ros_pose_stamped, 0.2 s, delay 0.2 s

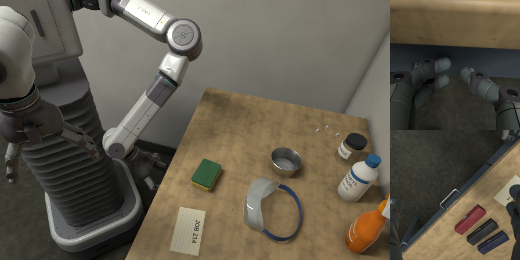R 564 29 460, 0 0 -100, 0 100 0, 126, tips 0 -75 146, 12 74 147, -12 74 147. L 464 286 76, 49 50 -71, 71 -70 -1, 11, tips 0 15 145, 12 -13 146, -12 -14 147. Camera 979 111 890, -62 34 -71, 46 89 2
right_pose: {position: {x: 0.5639, y: 0.0291, z: 0.4602}, orientation: {x: 0.000, y: -1.000, z: -0.002, w: 0.001}}
right_gripper: {position: 0.1261}
right_thumb: {thumb_x: 0.0000, thumb_y: -0.0749, thumb_z: 0.1456}
right_index: {index_x: 0.0115, index_y: 0.0736, index_z: 0.1467}
right_middle: {middle_x: -0.0115, middle_y: 0.0736, middle_z: 0.1467}
left_pose: {position: {x: 0.4639, y: 0.2861, z: 0.0756}, orientation: {x: -0.855, y: -0.355, z: -0.348, w: 0.148}}
left_gripper: {position: 0.0111}
left_thumb: {thumb_x: 0.0000, thumb_y: 0.0146, thumb_z: 0.1452}
left_index: {index_x: 0.0115, index_y: -0.0130, index_z: 0.1462}
left_middle: {middle_x: -0.0115, middle_y: -0.0142, middle_z: 0.1468}

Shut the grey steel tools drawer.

right_pose: {position: {x: 0.5649, y: 0.0300, z: 0.4597}, orientation: {x: 0.000, y: -1.000, z: -0.002, w: 0.001}}
left_pose: {position: {x: 0.4653, y: 0.2867, z: 0.0760}, orientation: {x: -0.854, y: -0.355, z: -0.349, w: 0.149}}
left_gripper: {position: 0.0145}
left_thumb: {thumb_x: 0.0000, thumb_y: 0.0150, thumb_z: 0.1451}
left_index: {index_x: 0.0115, index_y: -0.0192, index_z: 0.1492}
left_middle: {middle_x: -0.0115, middle_y: -0.0137, middle_z: 0.1461}
